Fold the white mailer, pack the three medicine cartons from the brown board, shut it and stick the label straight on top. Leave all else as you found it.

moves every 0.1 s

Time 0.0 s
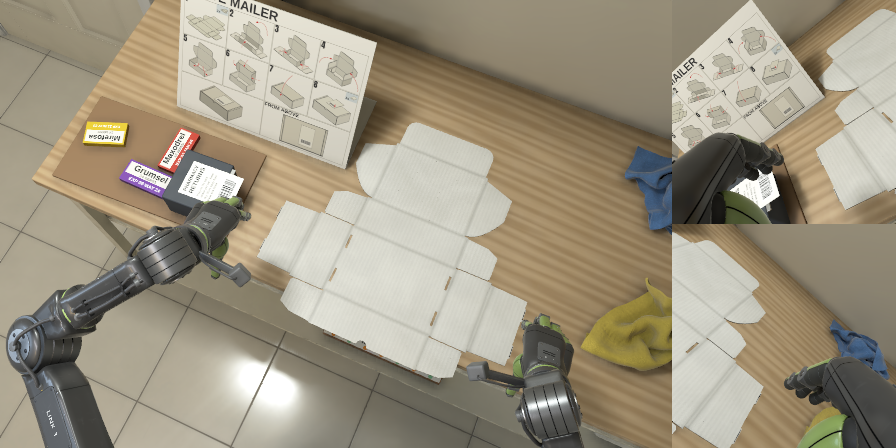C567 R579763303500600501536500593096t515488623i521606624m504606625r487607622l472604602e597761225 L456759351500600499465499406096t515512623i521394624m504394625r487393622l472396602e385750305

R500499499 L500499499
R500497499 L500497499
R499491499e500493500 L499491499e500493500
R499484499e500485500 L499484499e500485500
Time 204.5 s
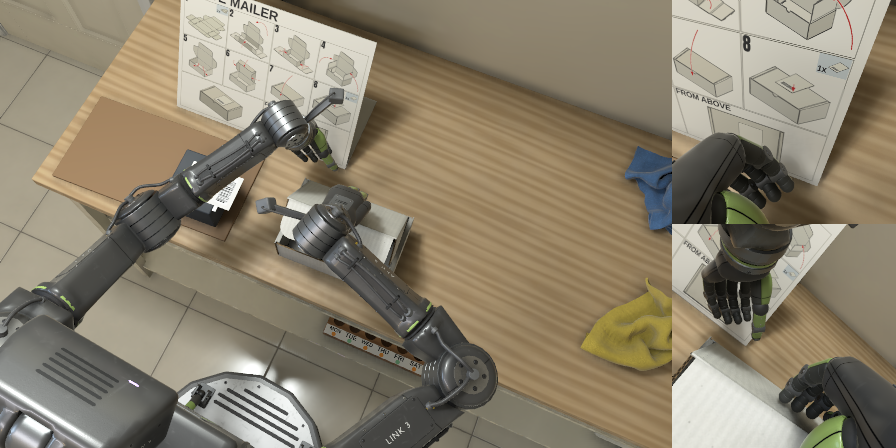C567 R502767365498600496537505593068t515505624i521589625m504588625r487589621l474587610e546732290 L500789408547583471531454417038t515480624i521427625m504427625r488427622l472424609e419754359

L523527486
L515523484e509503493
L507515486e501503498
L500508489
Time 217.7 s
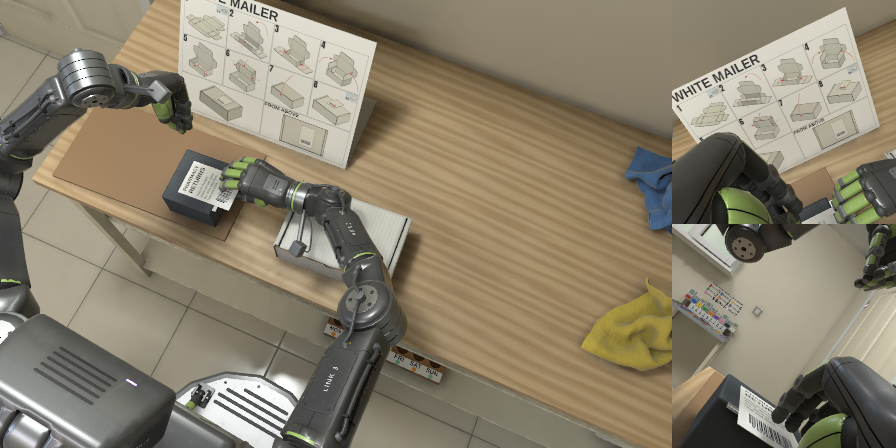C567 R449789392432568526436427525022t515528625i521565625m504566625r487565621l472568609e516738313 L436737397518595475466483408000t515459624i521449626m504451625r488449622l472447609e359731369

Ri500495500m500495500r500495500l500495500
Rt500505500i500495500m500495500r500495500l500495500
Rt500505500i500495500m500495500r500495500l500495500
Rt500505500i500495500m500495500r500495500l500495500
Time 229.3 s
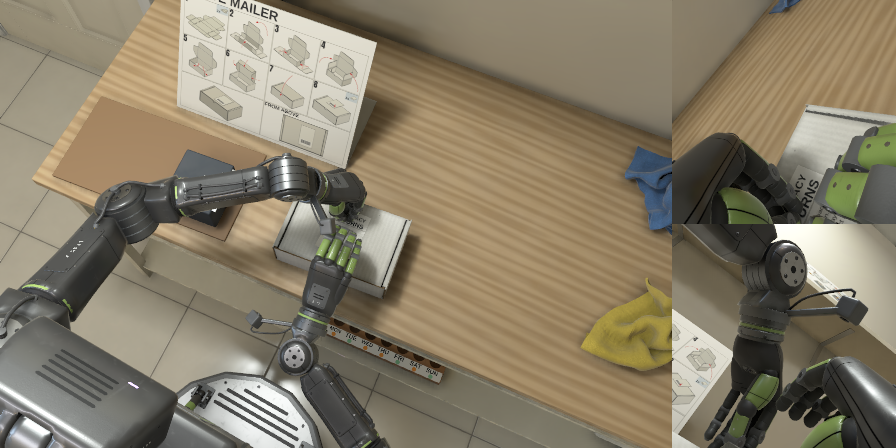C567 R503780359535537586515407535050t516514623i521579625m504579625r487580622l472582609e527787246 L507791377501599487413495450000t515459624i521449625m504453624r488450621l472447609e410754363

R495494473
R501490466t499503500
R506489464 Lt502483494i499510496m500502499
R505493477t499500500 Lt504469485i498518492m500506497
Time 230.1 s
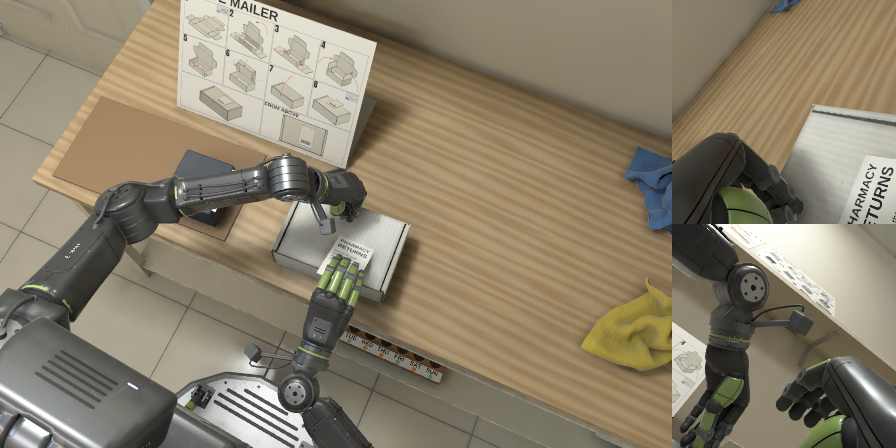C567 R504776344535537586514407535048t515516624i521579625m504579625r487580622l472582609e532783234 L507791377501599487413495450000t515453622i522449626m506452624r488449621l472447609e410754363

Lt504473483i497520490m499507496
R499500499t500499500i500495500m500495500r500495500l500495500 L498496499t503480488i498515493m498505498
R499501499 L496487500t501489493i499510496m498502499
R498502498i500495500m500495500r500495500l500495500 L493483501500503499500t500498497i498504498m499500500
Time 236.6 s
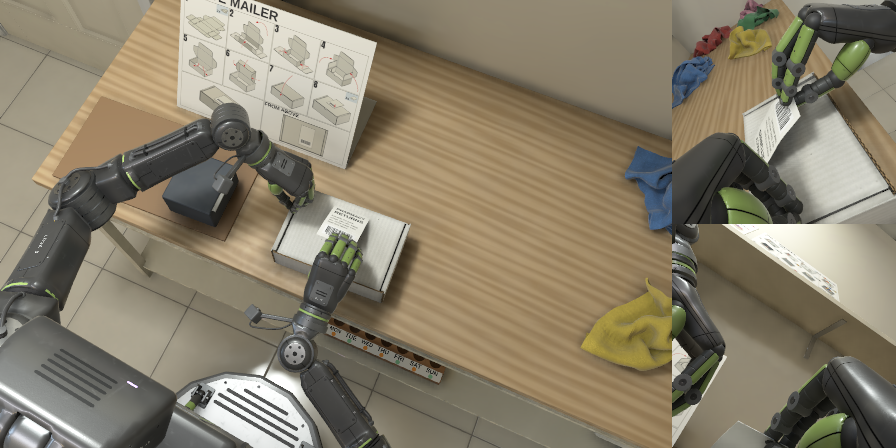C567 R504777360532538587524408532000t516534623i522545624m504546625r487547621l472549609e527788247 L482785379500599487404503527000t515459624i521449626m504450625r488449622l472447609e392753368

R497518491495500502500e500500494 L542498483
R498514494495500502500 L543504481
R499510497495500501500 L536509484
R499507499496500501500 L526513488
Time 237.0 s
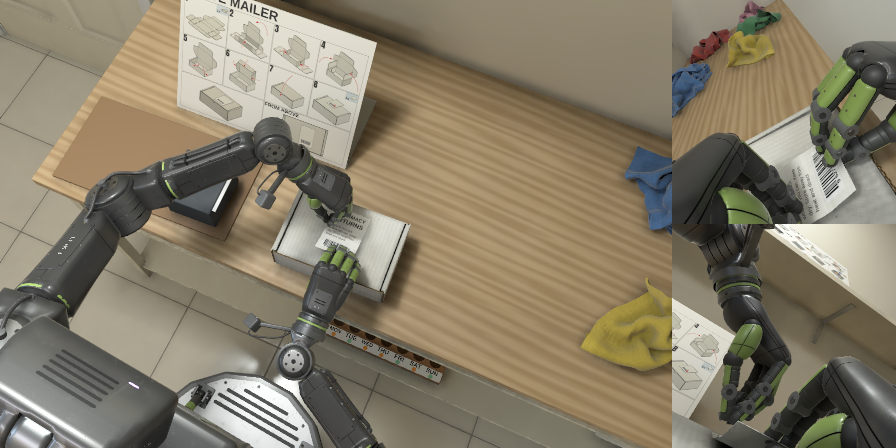C567 R503784357531546583526412539000t516534623i522545624m504546625r487547621l472549609e526788245 L500786372499599487404503528000t515459624i521449626m504450625r488449622l472447609e408752365

R499503500 L513513493
L504511497
L500510499
L499510500t501495498i499504498
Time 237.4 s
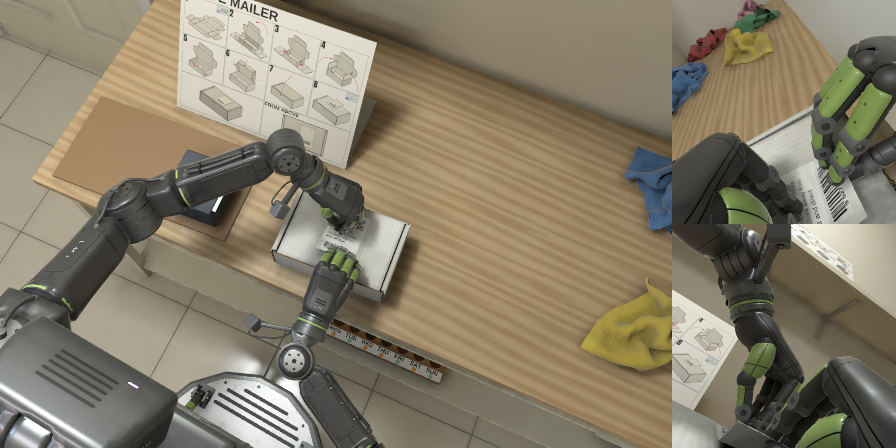C567 R503786357531547583527412540000t516534623i522545623m504546625r487547621l472549609e526788245 L504790371500599487404503528000t515460624i521450626m504450625r488449622l472447609e411754363

L499510500t501489496i499506497m500502499
Lt501486495i499508497
Lt501487495
hold
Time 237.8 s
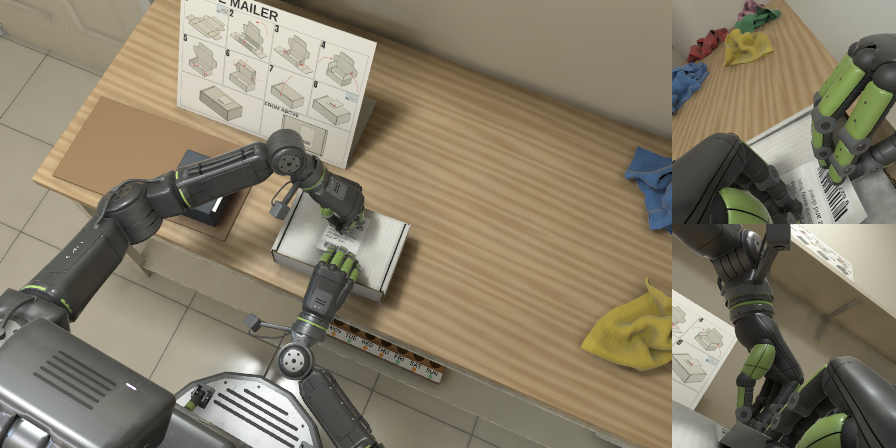C567 R503786357531547583527412540000t516534623i522545623m504546625r487547621l472549609e526788245 L505791371500599488404504528000t515458623i521450625m504452624r488449621l472447609e412754363

Rt501507498i499495498 Lt502485494i499510496m500502499
R499497499t500502499i499498499m500499499 Lt504473487i498516492m500506497
Rt500499500i500501500m500501500r500501500l500501500 Lt505465480i498521489m500508496
R499496500t500497500i501506501m500504500r500504500l500504500 L498509499
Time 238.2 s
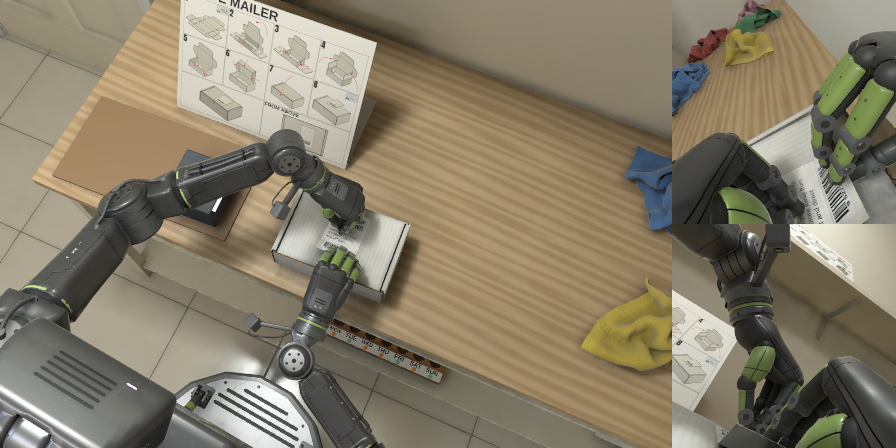C567 R503785357531547583527412540000t516532623i521545623m504546624r487547621l472550609e526788245 L505791371500599488404504528000t513453622i522452625m503453623r488451621l472447609e412754363

R500496500t500496500i502509502m500506500r500506500l500505500 Lt506470483i496518491l500502500
Rt500486500i501521501m500519501r499519501l500521500 Lt507472483i497518490l500501500
R500498500t500485501i500518501r500516501l500518500 Lt507471482i497519490l501500500
R500498500t500485500i499514500m500514500r501510500 Ll500499500
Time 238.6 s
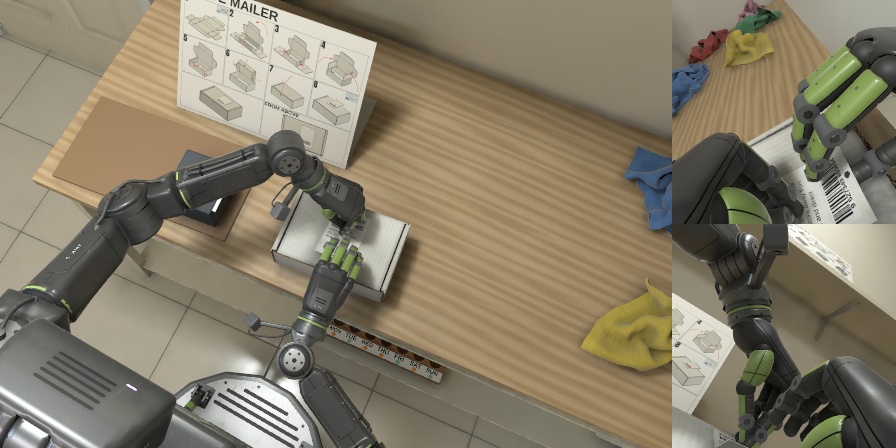C567 R503784357531547583527412540027t515521624i523563625m504562625r486563622l472567610e527788245 L505791371501599488404504528000t513452621i522452625m502453623r488451621l472448609e412754363

R500498501t500490500i499506500m500507500r501507500l501505500
R500498501
R500498501t500498500i499501500r500504500l500501500 Lt507474485i497517491m502506497
R500498500t500500501 Lt505482490i498512494m502503499
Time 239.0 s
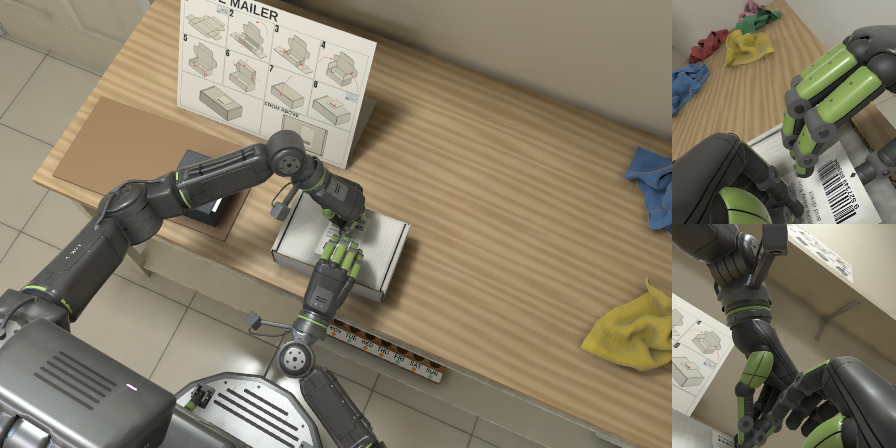C567 R504784358531547583527412540042t515512624i522569625m504569625r487569622l473572610e527788245 L505791371501599488404504527000t513452621i522452625m502453623r488451621l472447609e412754363

Rt500502501 Lt503490494i499508497m501501500
R499499498t500503500 Lt501498498i500503499m500499501
R498499496t500504500 Lt500505501i500499501m500497503
R497499494t500504500 Li500498501
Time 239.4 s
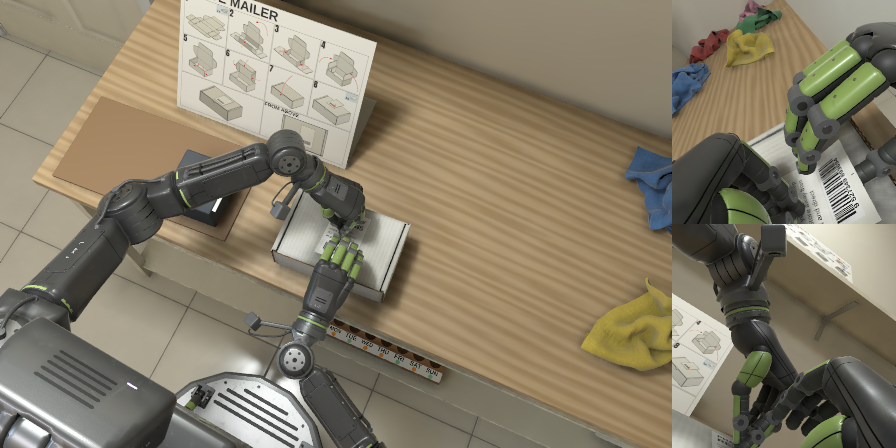C567 R503784357531547583527412540040t515514624i521569625m504569625r487570622l472572609e527788245 L505791371501599488404504527000t514456622i523452625m503453623r488451621l472447609e412754363

R496499492 Lt499503500m499496503
R496498491t499503500
R496498491 Lt501488494i499506497m499499500
Lt503474487i498514493m500503499
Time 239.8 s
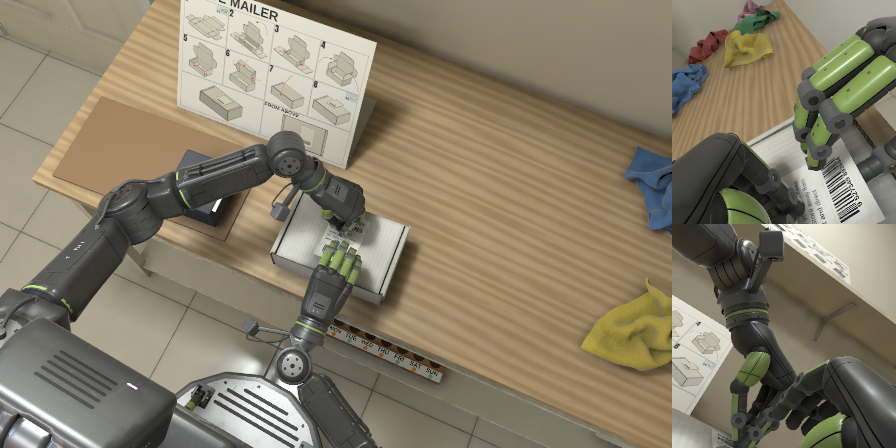C567 R503784355531547583526412540037t516517625i521569625m504569625r487570622l472572609e527788243 L505791370501599488404504528000t514456621i523452625m503454622r488451620l472447609e412754363

L497508502500499501500t505468481i497518490m501505497
L496508502t506469483i499518490
Rt500503500
Rt500506500
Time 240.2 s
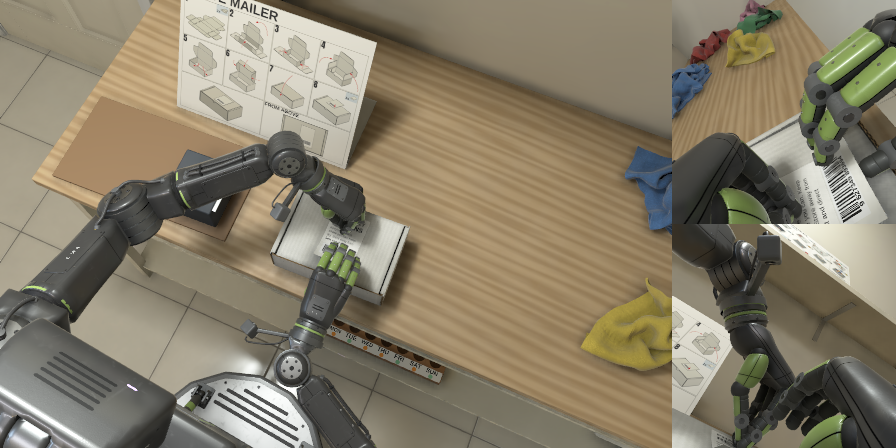C567 R502783354531547583527412540036t515519625i521569625m504569625r487570622l472572609e527788243 L505791371501599488404504527000t512453620i520451625m503453623r488450621l472447609e412754363

hold
Lt505479488i500514494m501504499
R499499501 Lt504487492i501510496m501502500
Lt503495496i503505498m500500501
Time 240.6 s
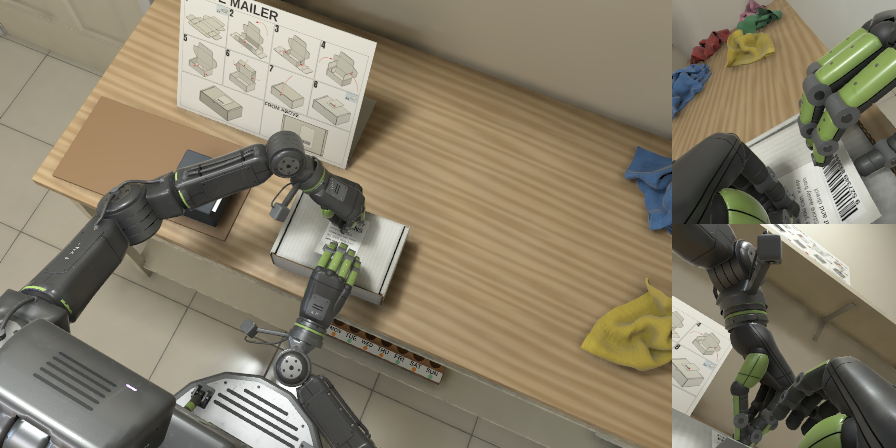C567 R502783354531547583527412540030t515524625i521569625m504569625r487570622l472572609e527788243 L505791371501599489404505527000t513453620i521450625m503452623r488450621l472447609e411754363

Lt502503500i505501500m500498502
Lt499507501i500497501m499496503
hold
R499499499
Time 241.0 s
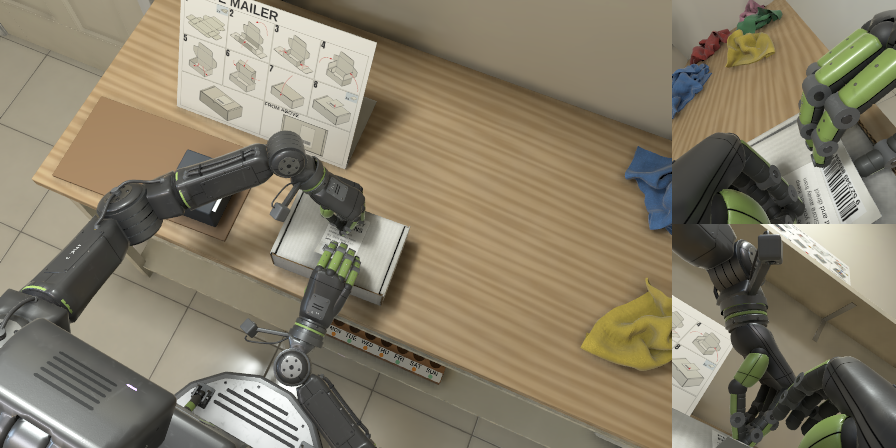C567 R502783354531547583527412540030t515524625i521569625m504569625r487570622l472572609e527788243 L505791371501599489404504527000t513457620i523451625m503453623r488450621l472447609e411754363

R498499497 Li501497501
R497499494
R497499493
R497499493 Li500498501
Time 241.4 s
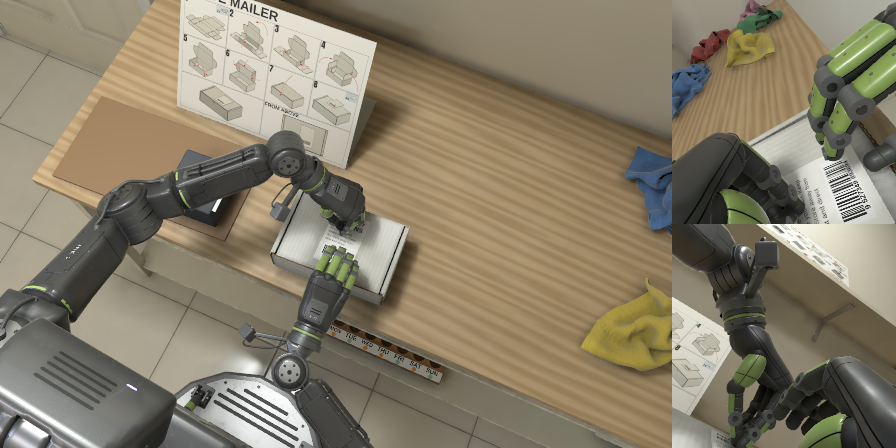C567 R501783352531547583527412540030t515524625i521569625m504569625r487570622l472572609e527788241 L505791371501599488404504527000t514458620i523451625m503453623r488450621l472447609e411754363

R497499492
R497499493
hold
hold
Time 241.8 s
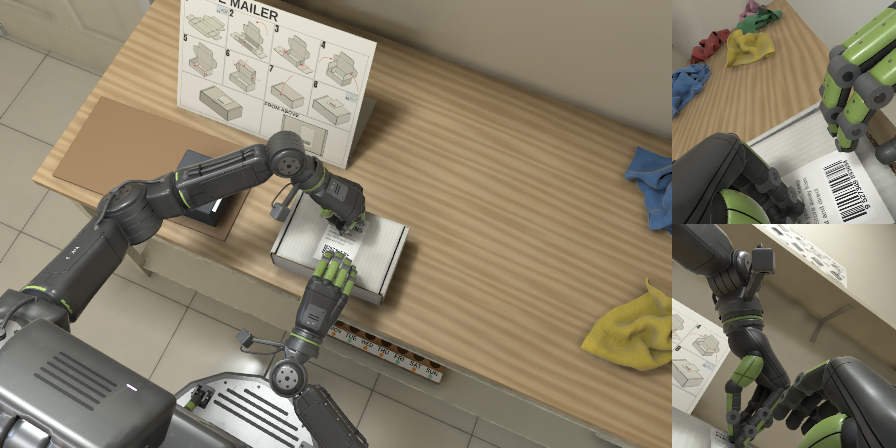C567 R500783350531547583527412540030t515524625i521569625m504569625r487570622l472572609e527788240 L505791371501599489404504527000t513459620i523451625m503453623r488450621l472447609e411754363

hold
R508491495 L496504500i500499500
R518482490 L496498500
R530478490 L497494499m500497502
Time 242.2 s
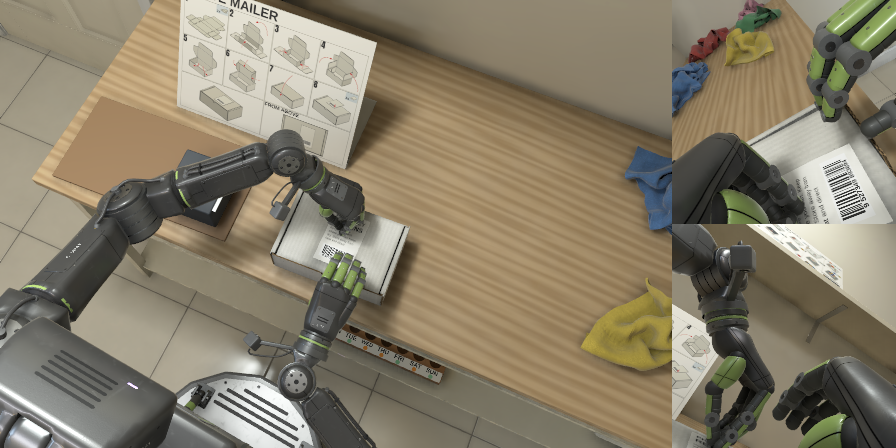C567 R506778347530547583527412540030t515524625i521569625m504569625r487570622l472572609e530785237 L505791371500599488404503527000t513459621i523450625m502450625r488449622l472447609e411754363

R538477492 L496490495t500495499i499504499m500499501e497494504
R542479494 L492487483t502480492i498512495m501505497
R544482497500501500500 L488490471t505468483i497519490m501509494
R545485500 L486499467t505473485i497516491m501508495
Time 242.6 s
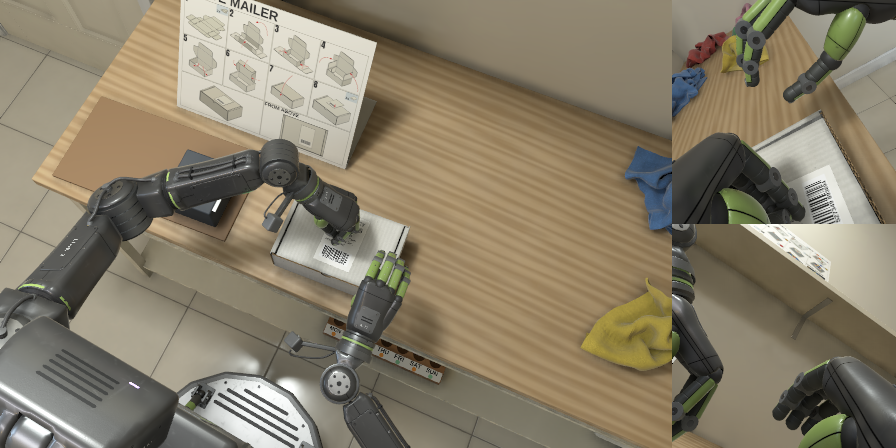C567 R523771346530547583527412540030t515524625i521569625m504569625r487570622l472572609e542772231 L502787364500599488404503527000t512451618i522455624m501450625r488449622l472447609e407754364

R546487503 L487505470t503485492i498508496m502506497
R546490507 L492508482t502495497i501503499m502505498
R543493508 L496509494t501503500i501499501m502503499
R526496505 L498509498t499511503i500494502m502501500
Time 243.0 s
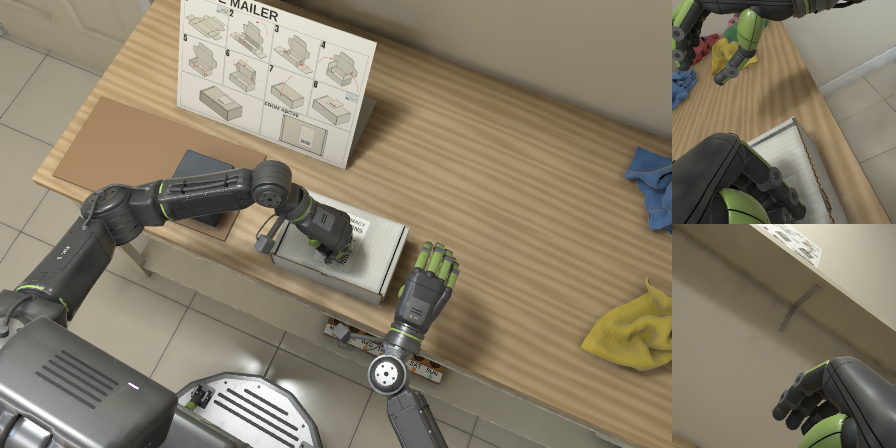C567 R545766348531547583527412540030t515524625i521569625m504569625r487570622l472572609e550761227 L499791355500599488404503527000t513451618i523454624m502449625r488449622l472447609e403758364

R508498501 L499509499i500495502
L498506499
Li501497501
R498499500 Lt498507502i501497501
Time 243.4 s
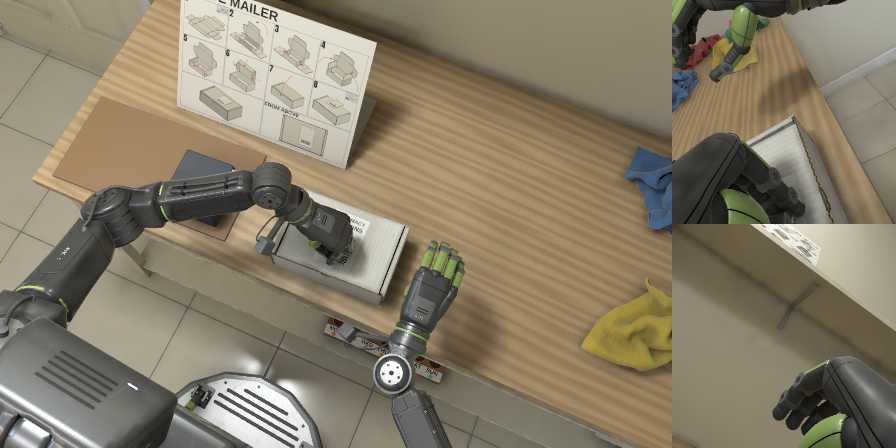C567 R546766348531547583527412540030t515524625i521569625m504569625r487570622l472572609e550760227 L499791355501599488404504527000t513453618i523453625m503450624r488449622l472447609e402759363

hold
Lt498507502
hold
Lt498504501
Li499501500
R498499500
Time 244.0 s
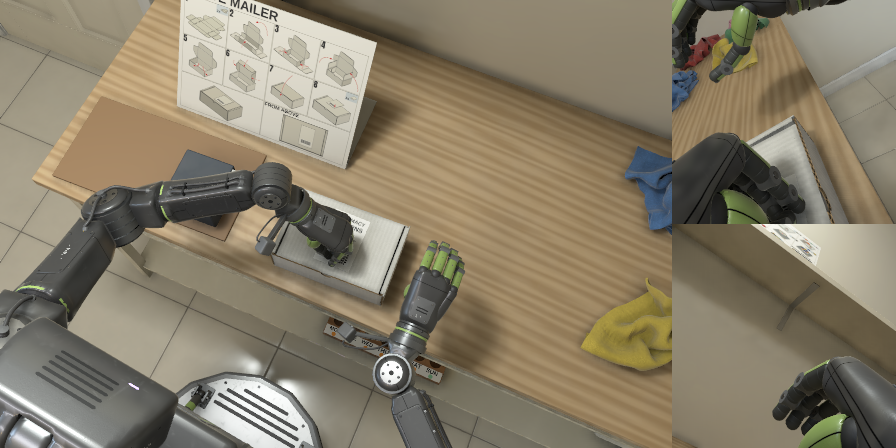C567 R546766349531547583527412540030t515524625i521569625m504569625r487570622l472572609e550760227 L499791355501599488404504527000t513458619i524449626m504451624r488449621l472447609e403759363

R497499499 Li499502500
Li499501500
hold
hold
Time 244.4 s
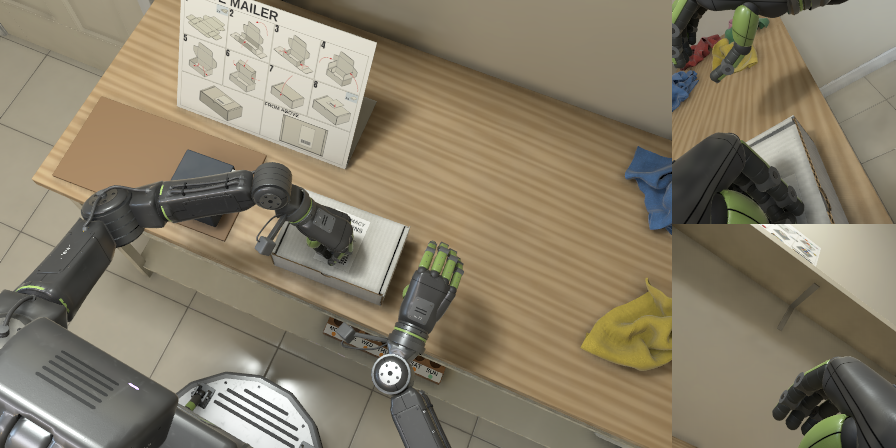C567 R545766348531547583527412540030t515524625i521569625m504569625r487570622l472572609e550760227 L499791355501599488404504527000t512459620i522451625m504451624r488449621l472447609e402759363

L497494499t498503501i499499500m500497502r499498500l500498500
R499498500 L495482500t498511502i500489502m499490502r499489501l499492501
L491471502499498499500t498520502i500481502m500480501r500479501l499484501
L482467504498496498500t500520502i500480501m500483500r501483500l501481500
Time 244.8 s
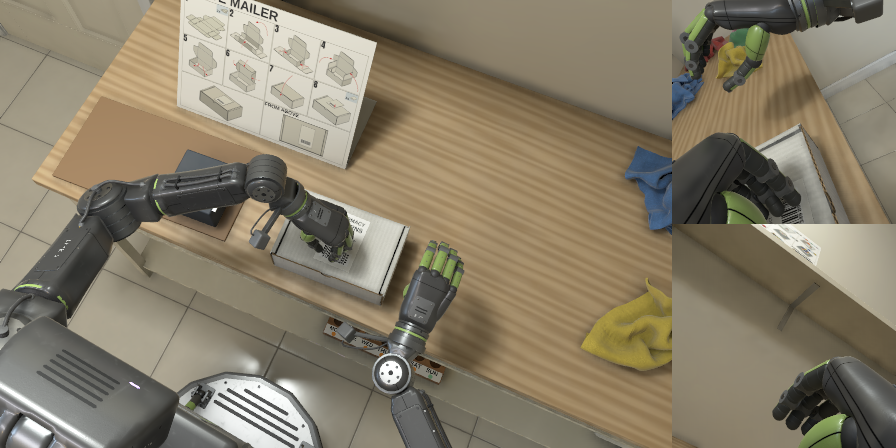C567 R545766349531547583527412540030t515524625i521569625m504569625r487570622l472572609e550760227 L496783356501599487403504525021t510473622i522437627m503437626r487434623l471436610e401756365

L471468507498495497500t501513501i499483499m501486499r501491499l501487500
L463472509498495497500t502506501i499491499m501492500r500494499l501491499
L459475511498494498500t502501501i500496499e460491507
L458477512498493498500t502500501
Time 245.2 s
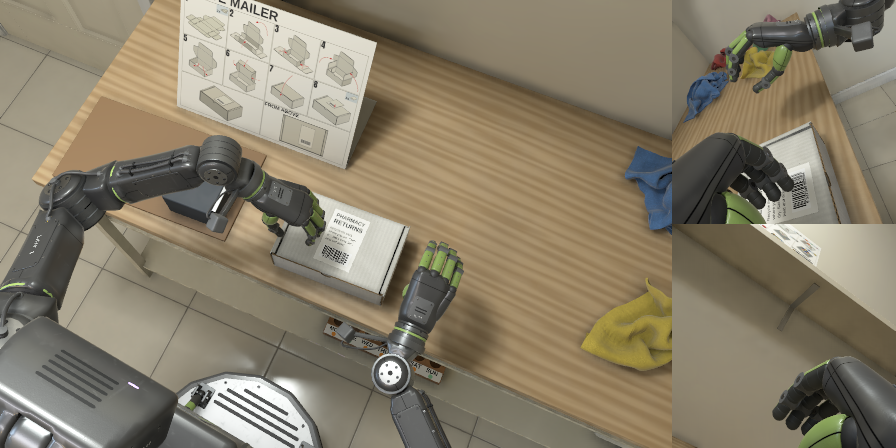C567 R545766348531547583527412540030t515524625i521569625m504569625r487570622l472572609e550760227 L481771360507599485402509516042t512482623i521426626m504426626r488426621l472424609e386753368

L458479513498493498500
L457482513498493498500t501499501r500499500
L456485513498492498500
L458489513498493498500
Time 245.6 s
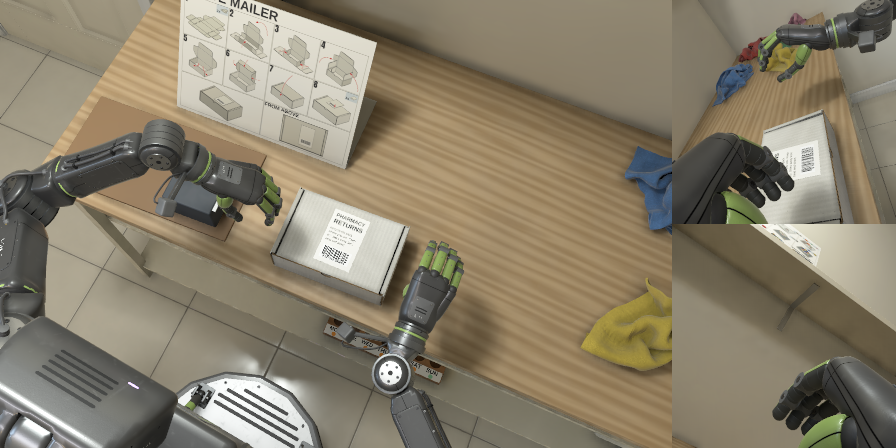C567 R545766348531547583527412540030t515524625i521569625m504569625r487570622l472572609e550760227 L462764366512598484401513504041t513481624i521426626m504426626r488425621l472423609e366750367

L474493508498496499500t501500500
Lt502499501
hold
Lt501499500
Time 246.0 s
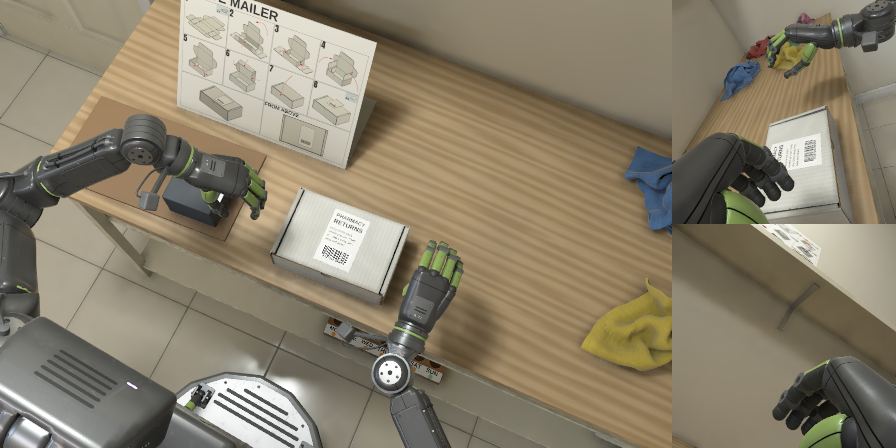C567 R545766349531547583527412540030t515524625i521569625m504569625r487570622l472572609e550760227 L458763368513598482401514501040t515481625i521426626m504426626r488425621l472423609e360749365

hold
hold
hold
hold
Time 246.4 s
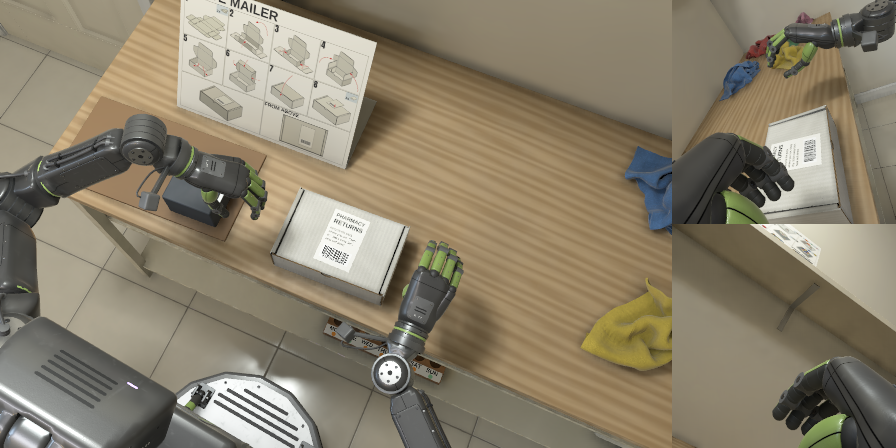C567 R545766348531547583527412540030t515524625i521569625m504569625r487570622l472572609e550760227 L458763368513598482401514501040t515480624i521426626m504426626r488425621l472423609e360749365

hold
hold
hold
hold
